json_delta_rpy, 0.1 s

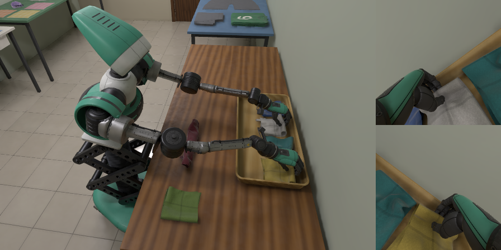R 841 -141 813, 33 0 -94, 94 2 33, 17, tips 15 31 124, 21 62 125, 4 63 125, -13 63 122, -28 65 109. L 840 153 811, 33 0 -95, -95 -1 -33, 11, tips 15 -34 124, 21 -60 125, 4 -60 125, -12 -60 122, -27 -62 109. Base. Camera 550 -888 1680, -15 74 -66, 99 16 -3

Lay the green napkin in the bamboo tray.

{"right": {"position": {"x": 1.0, "y": 0.1, "z": 0.6}, "rotation": {"roll": 0.0, "pitch": -0.4, "yaw": 0.0}, "grip": 0.26, "middle": {"middle_x": 0.0, "middle_y": 1.2, "middle_z": 0.0}}, "left": {"position": {"x": 0.6, "y": -0.1, "z": 0.6}, "rotation": {"roll": 0.0, "pitch": -0.5, "yaw": 0.0}, "grip": 0.21, "thumb": {"thumb_x": -0.1, "thumb_y": 1.1, "thumb_z": -0.1}, "index": {"index_x": 0.4, "index_y": -1.8, "index_z": -0.2}, "middle": {"middle_x": 0.0, "middle_y": -1.4, "middle_z": 0.0}, "ring": {"ring_x": 0.0, "ring_y": -1.6, "ring_z": 0.0}, "little": {"little_x": -0.1, "little_y": -1.4, "little_z": 0.0}}}
